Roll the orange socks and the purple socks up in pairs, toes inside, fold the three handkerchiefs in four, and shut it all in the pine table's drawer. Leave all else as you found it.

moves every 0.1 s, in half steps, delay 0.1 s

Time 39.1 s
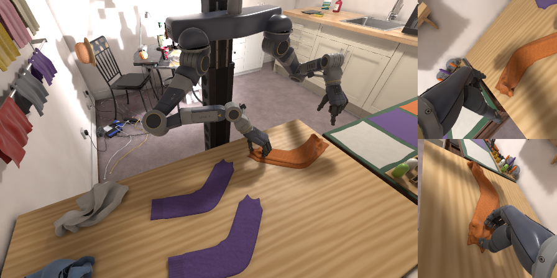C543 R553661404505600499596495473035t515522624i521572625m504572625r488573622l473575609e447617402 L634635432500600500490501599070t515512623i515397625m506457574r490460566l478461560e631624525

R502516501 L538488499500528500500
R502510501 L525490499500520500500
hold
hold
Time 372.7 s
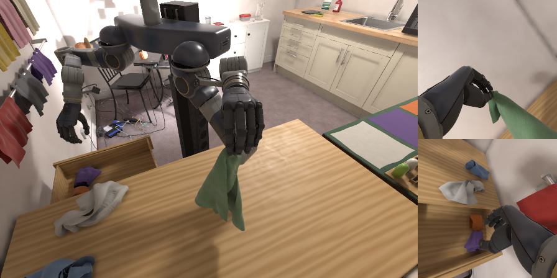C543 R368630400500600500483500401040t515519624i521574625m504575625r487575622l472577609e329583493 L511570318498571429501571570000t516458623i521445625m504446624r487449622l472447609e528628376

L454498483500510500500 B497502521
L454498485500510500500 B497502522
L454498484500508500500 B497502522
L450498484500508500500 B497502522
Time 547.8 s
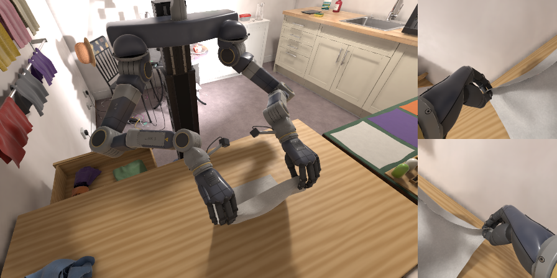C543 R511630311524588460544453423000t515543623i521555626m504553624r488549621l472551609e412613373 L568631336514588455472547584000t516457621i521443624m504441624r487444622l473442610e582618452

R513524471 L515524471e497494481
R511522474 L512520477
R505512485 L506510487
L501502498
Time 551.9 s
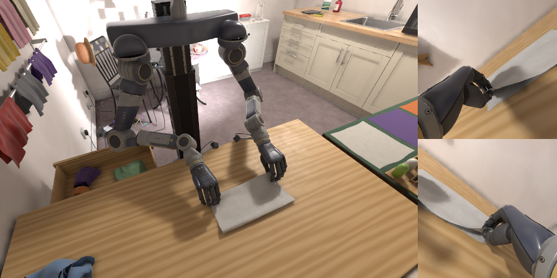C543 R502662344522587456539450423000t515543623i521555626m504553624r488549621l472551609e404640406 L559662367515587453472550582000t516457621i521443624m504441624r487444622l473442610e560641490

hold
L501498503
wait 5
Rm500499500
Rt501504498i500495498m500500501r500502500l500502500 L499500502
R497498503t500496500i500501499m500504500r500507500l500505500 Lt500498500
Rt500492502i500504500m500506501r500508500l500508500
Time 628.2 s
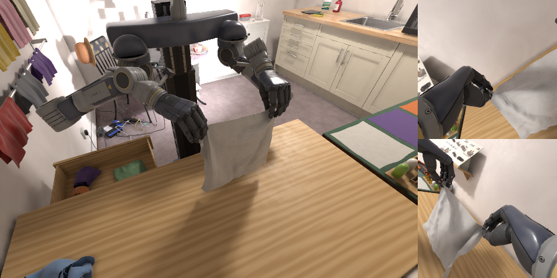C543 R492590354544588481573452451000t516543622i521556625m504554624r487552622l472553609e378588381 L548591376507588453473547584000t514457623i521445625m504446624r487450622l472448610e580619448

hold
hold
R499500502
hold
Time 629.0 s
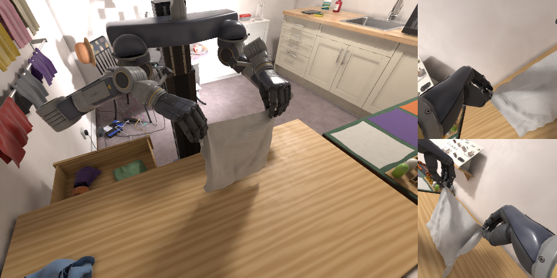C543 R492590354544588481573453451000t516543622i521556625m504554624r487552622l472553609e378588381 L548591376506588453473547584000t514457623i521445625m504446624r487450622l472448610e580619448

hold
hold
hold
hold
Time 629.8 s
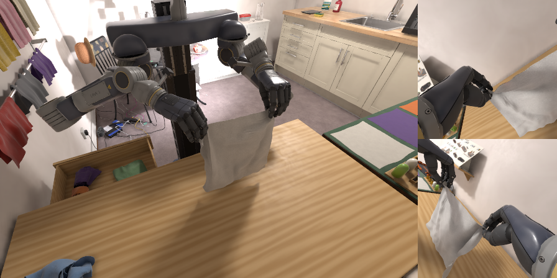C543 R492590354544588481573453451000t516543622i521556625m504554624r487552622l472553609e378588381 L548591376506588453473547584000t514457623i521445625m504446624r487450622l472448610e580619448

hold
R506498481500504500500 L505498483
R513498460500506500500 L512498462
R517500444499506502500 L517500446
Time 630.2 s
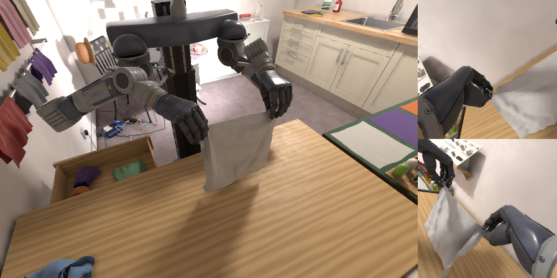C543 R493589351544588481572453450000t516543622i521556625m504554624r487552622l472553609e379588380 L548590374506588453473547584000t514457623i521445625m504446624r487450622l472448610e580618448

R520500439499506502500 L519500441
R520498434500506500500e527490477 L518498438e502486481
R520498433498506499500e529490478 L519496436e501484478
R521498431498506499500e534492478 L520498433e497484477
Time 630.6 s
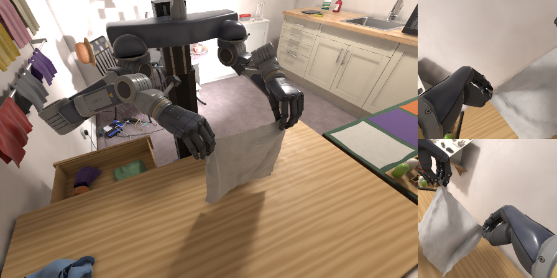C543 R497590336542588479571453447000t516543622i521556625m504554624r487552622l472553609e385587375 L552591360506588453473547584000t514457623i521445625m504446624r487450622l472448610e579616444

R522498429498506499500e538496477 L520498433
R521498431498506499500e538492477 L520500434
R520498433498506499500 L519500436
R520498439498506499500 L517498440
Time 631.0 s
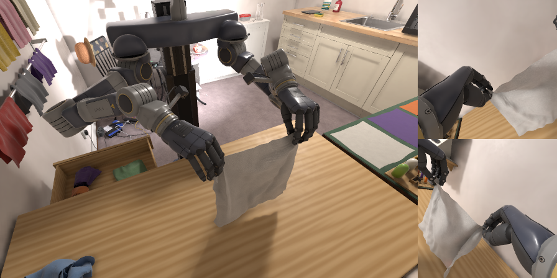C543 R502590320541588477568453444000t516543622i521556625m504554624r487552622l472553609e392585370 L557591344506588453473547584000t514457623i521445625m504446624r487450622l472448610e579612439

R517498444500508500500 L517496446
R514498452499508502500 L513498455
R512498462497506501500e526492490 L511498464
R509498474498506499500e518492493 L509498474
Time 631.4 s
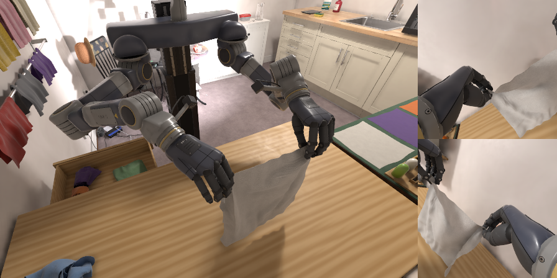C543 R506590308540588475566453441000t516543622i521556625m504554624r487552622l472553609e400584367 L560591332506588453473547584000t514457623i521445625m504446624r487450622l472448610e577609433

R505498485498506499500 L505500485
R502498494 L502500494
R501500498 L500498500
R499502502 L499502502
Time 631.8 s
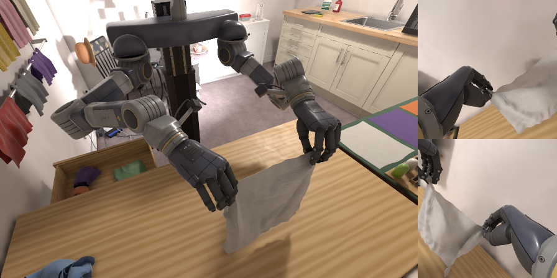C543 R507590304539588473564453439000t516543622i521556625m504554624r487552622l472553609e403583365 L561591329506588453473547584000t514457623i521445625m504446624r487450622l472448610e576608431

R499504502 L499504502
R499506502 L501506503
R501506503 L501508503
R501510507 L499512506
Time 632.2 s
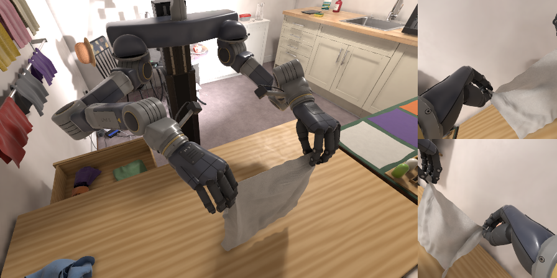C543 R507591304539588473564453439000t516543622i521556625m504554624r487552622l472553609e403583366 L561592329506588453473547584000t514457623i521445625m504446624r487450622l472448610e576608432

R500516511 L500516511
R499522517 L500522515
R499526522 L499526522e502520520
R500528524 L500528524e503522523
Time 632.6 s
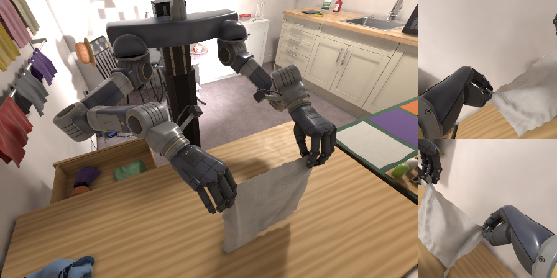C543 R507595306539588473564453439000t516543622i521556625m504554624r487552622l472553609e402586366 L561596331506588453473547584000t514457623i521445625m504446624r487450622l472448610e576612434

R500528526 L500528526e500524524
R498528530 L498528530
R498528534 L498526534
R500526541e490518509 L498526540
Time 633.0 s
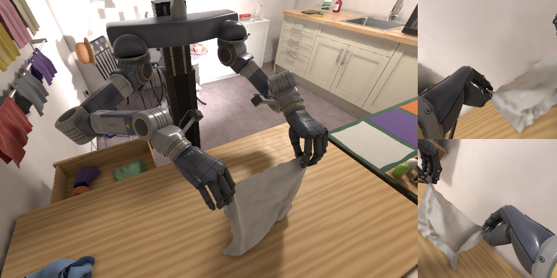C543 R507602312539588472564453439000t516543622i521556625m504554624r487552622l472553609e399590368 L561603336506588452473547584000t514457623i521445625m504446624r487450622l472448610e576617440

R497526547e489520510 L498528545
R496528550e488524512 L498528549
R497528553 L497528553
R495528552 L494528554
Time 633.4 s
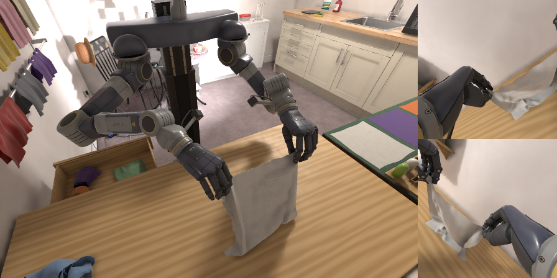C543 R507608322539588472564452439000t516543622i521556625m504554624r487552622l472553609e396596371 L561609346506588452473548584000t514457623i521445625m504446624r487450622l472448610e575625448

R493528551 L492528553
R491528551 L491528551
R489528550502500501500 L490528548
R487528545503502503500e490524518 L487528545504498500500e477526538
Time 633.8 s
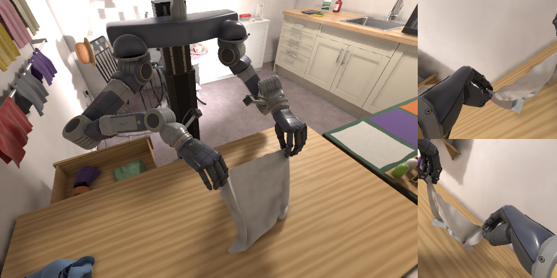C543 R505615334539588473564453439000t516543622i521556625m504554624r487552622l472553609e393606376 L559616359506588452473548584000t514457623i521445625m504446624r487450622l472448610e568636461

R485530544503506503500e493524517 L485530544e477522534
R485532544503506503500e494528519 L486532542504500500500e470526535
R485532544502506505500e496530520 L484532543506500501500e463528536
R485530544502506505500e498530521 L484530543506500501500
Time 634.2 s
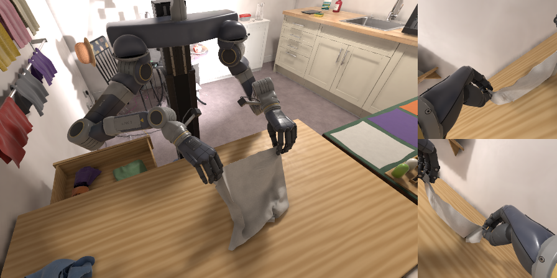C543 R502622342536589473562455436000t516543622i521556625m504554624r487552622l472553609e392610379 L557622367507589455472545585000t514457623i521445625m504446624r487450622l472448610e563640468

R485532544503506503500e497530523 L484532543506500501500
R484532543503506503500e496528524 L484532543
R484530541503506503500 L482530542504498500500
R484528541505506504500 L483530539506498501500
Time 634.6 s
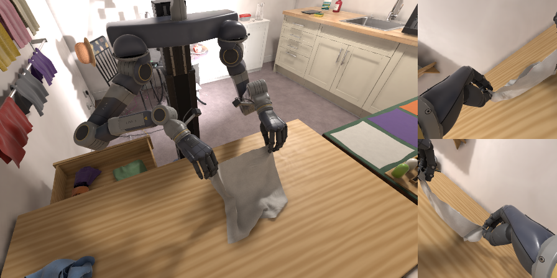C543 R499629351532591473560458432000t516543622i521556625m504554624r487552622l472553609e391617385 L553630376507591458472542586000t514457623i521445625m504446624r487450622l472448610e551646477

R486528538504506506500 L486530538506500501500
R488526534502506505500 L488526534504500500500
R489522530503506503500 L487520529504500500500
R493512521 L491512520
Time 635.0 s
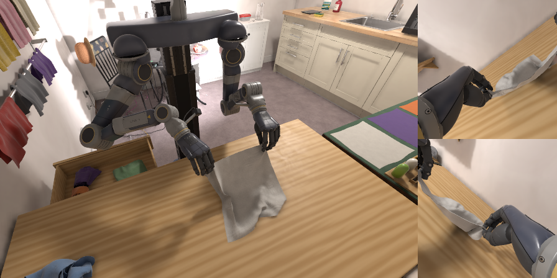C543 R496635359528592474558462428000t516543622i521556625m504554624r487552622l472553609e391623390 L550635384507592461471539587000t514457623i521445625m504446624r487450622l472448610e527651481

hold
hold
hold
hold
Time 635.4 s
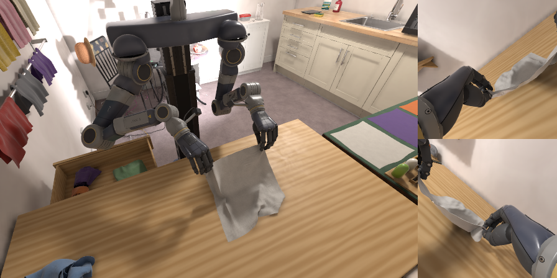C543 R495636361528593474558463427000t516543622i521556625m504554624r487552622l472553609e391624392 L549637385507592463471538588000t514457623i521445625m504446624r487450622l472448610e515650480

R499498502
hold
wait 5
R498492506 L498492506502500501500
R496484509501502503500 L496484509
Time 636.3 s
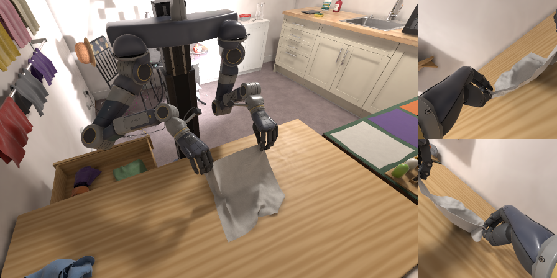C543 R495636361528593474558463427000t516543622i521556625m504554624r487552622l472553609e391624392 L549637385507593463471538588000t514457623i521445625m504446624r487450622l472448610e515650480

R497482512503502503500 L497482512504500502500
R497482512503500503500e505486483 L495484511504500502500
R498482510503500503500e503484482 L497484512504500502500e584492503
R495482511504500502500 L495482511504500502500
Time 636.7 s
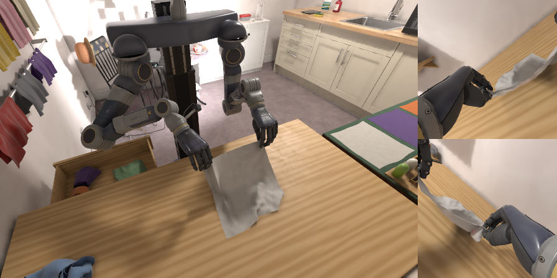C543 R495632362526594476558465426000t516543622i521556625m504554624r487552622l472553609e392623389 L549633387506593465471535589000t514457623i521445625m504446624r487450622l472448610e531651482

R495482511504500502500 L496482509504500502500
R496482509503500503500 L496482509504500502500
R496480509503500503500 L495482511504500502500
R495480511 L495482511504500502500
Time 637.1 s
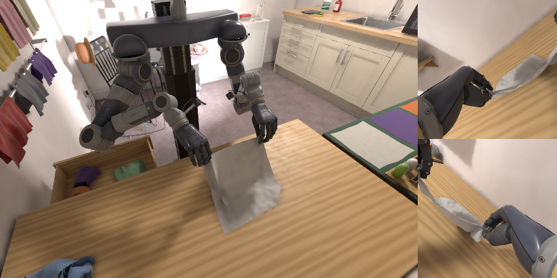C543 R494629364524595478559468426000t516543622i521556625m504554624r487552622l472553609e394620386 L548630389505595468470532590000t514457623i521445625m504446624r487450622l472448610e546648480

R495482511503500503500 L495482511504500502500
R496482509 L495482511504500502500
R498482510504500502500 L496482509504500502500
R495482511504500502500 L496482509504500502500
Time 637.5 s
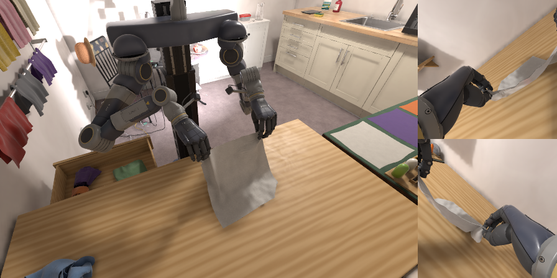C543 R493625366522595480559471425000t516543622i521556625m504554624r487552622l472553609e396618383 L547626391504595471470529591000t514457623i521445625m504446624r487450622l472448610e554645476

R495482511503500503500 L495482511504500502500
R496484509503500503500 L496482509504500502500
R497490507 L498488506
R498496504
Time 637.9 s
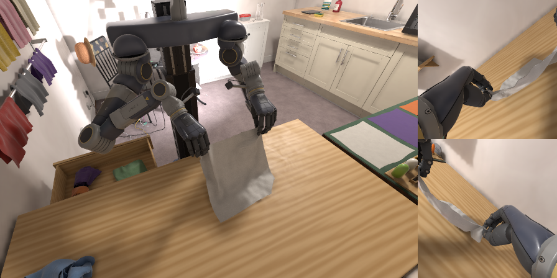C543 R492621368520596483560474424000t516543622i521556625m504554624r487552622l472553609e398616379 L546622393503596473469526591000t514457623i521445625m504446624r487450622l472448610e561642471

R499498502
hold
L499500502
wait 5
R493496501 L493496501
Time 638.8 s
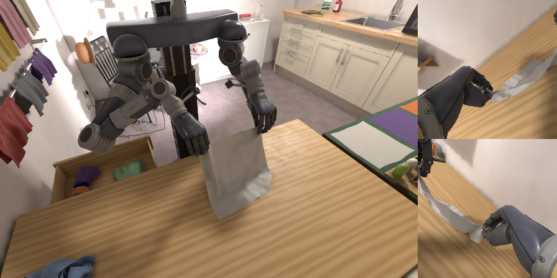C543 R492621369520596483560474424000t516543622i521556625m504554624r487552622l472553609e398615379 L546622393503596474469526592000t514457623i521445625m504446624r487450622l472448610e562641471

R487494499 L486492503
R483494499e482494505 L482490501
R485494500e482492505 L482490501
R485492500 L484490502
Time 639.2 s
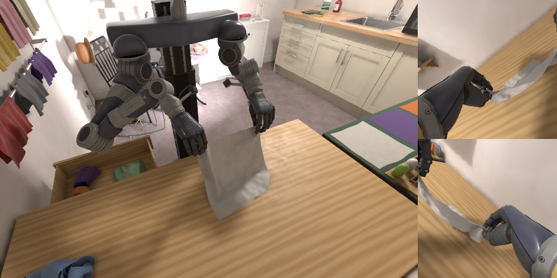C543 R490620368520596483560474424000t516543622i521556625m504554624r487552622l472553609e396615380 L544620393503596473469526592000t514457623i521445625m504446624r487450622l472448610e563640468

R485492500 L485490500
R485494500502500501500 L485490500
R485494500 L484490502502500501500
R483494499 L484490502
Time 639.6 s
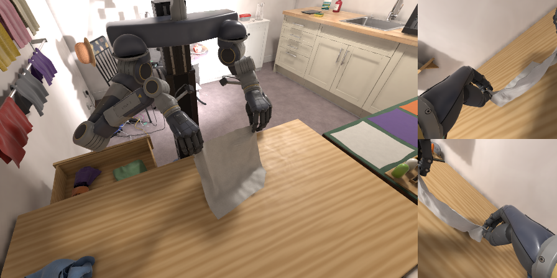C543 R487619368520597483560474424000t516543622i521556625m504554624r487552622l472553609e393614382 L540619393503596474469526592000t514457623i521445625m504446624r487450622l472448610e565638463

R485492500 L482490501
R485492500 L484490502
R485494500 L485490500
R485494500 L485490500
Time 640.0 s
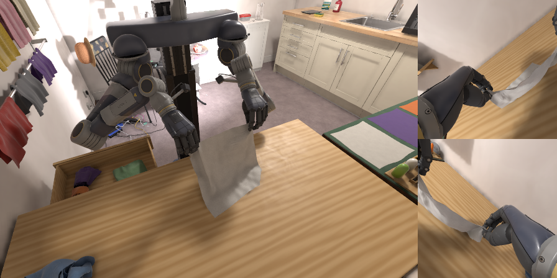C543 R483617367520597484560475424000t516543622i521556625m504554624r487552622l472553609e390614384 L537617393503597474469525592000t514457623i521445625m504446624r487450622l472448610e567635457

R485494500502500501500 L484492502
R485492500 L484492502e509480474
R486494498 L487492501502500501500e509482474
R491496500 L491494500e502490481
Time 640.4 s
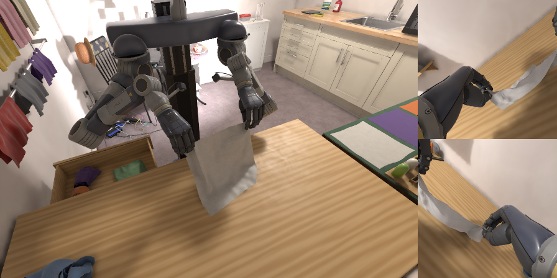C543 R480616367520597484560476424000t516543622i521556625m504554624r487552622l472553609e387614386 L533615393503597474469525592000t514457623i521445625m504446624r487450622l472448610e568632452

hold
hold
hold
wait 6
R505510504 L502510505
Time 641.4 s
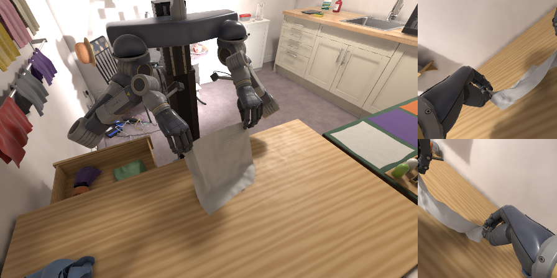C543 R479616367520597484560476424000t516543622i521556625m504554624r487552622l472553609e386614386 L532614392502597475469524592000t514457623i521445625m504446624r487450622l472448610e568631449

R508520506501502503500 L506524511503498499500
R510524507503502503500 L508528512504498500500
R511524505503502503500 L508528512504498502500
R511526505504500502500e508504501 L508528512504498502500
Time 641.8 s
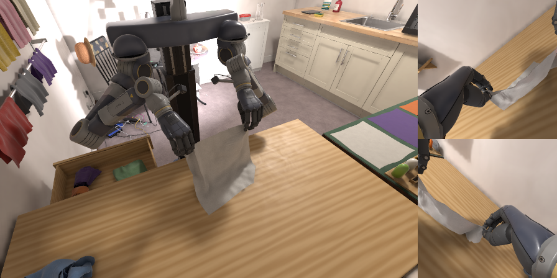C543 R480620367518597485560477423000t516543622i521556625m504554624r487552622l472553609e388615386 L533618394503597477469523592000t514457623i521445625m504446624r487450622l472448610e567635455

R510524507504500502500 L506528511504498502500
R510524507504502502500 L507528509504498502500
R511524505503502503500 L507528509504498502500
R511524505 L509528510504498502500
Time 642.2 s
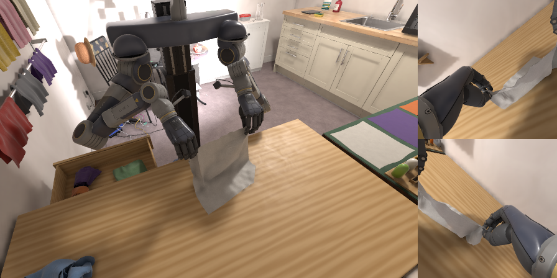C543 R483625368516598488559481422000t516543622i521556625m504554624r487552622l472553609e389617387 L535625396502598480467519592000t514457623i521445625m504446624r487450622l472448610e562640464

R510524507501500503500 L508528512
R510524507504502502500 L508528512504498502500e469518546
R510524507504502502500 L508528512e470514539
R511526505504502502500 L507530509504498502500e464516539
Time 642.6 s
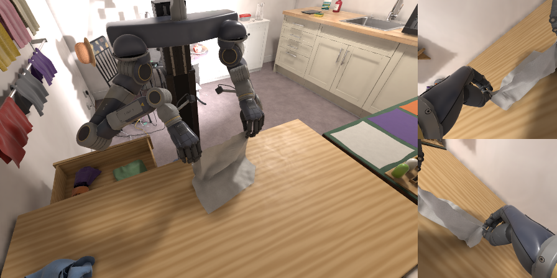C543 R485631369514598490559483421000t516544622i521556625m504554624r487552622l472553609e391619387 L537631398501598483465517592000t514457623i521445625m504446624r487450622l472448610e556644474

R509524504 L507526509504498502500
R505514504501500503500 L503514508
L500504504
R499498502500500500500
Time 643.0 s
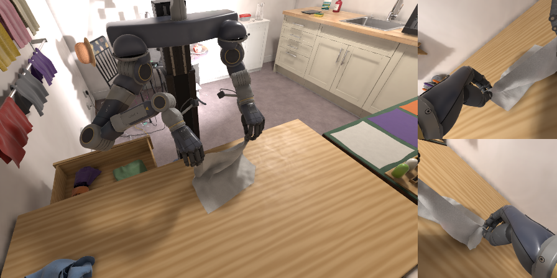C543 R487636370513599492559486420000t516544622i521556625m504554624r487552622l472553609e393621387 L538637400500599485464514592000t514457623i521445625m504446624r487450622l472448610e549647481

hold
hold
hold
R501480498497500497500 L503482497496500498500
R502460494494498493500 L506462492493500497500
